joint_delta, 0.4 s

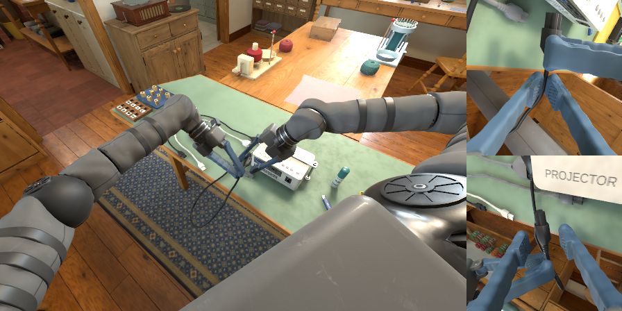R joints 46 88 -67 134 -116 48 91, 403 -282 899, 36 44 -82, -73 -41 -54, 40. L joints 70 -10 -83 55 148 -101 40, 386 -235 902, -64 -38 -67, -49 -46 74, 4. Camera 86 -39 1422, 55 -32 -77, -50 -86 0

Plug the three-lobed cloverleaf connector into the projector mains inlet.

R492474495484477500512500 L500500500500500500500496
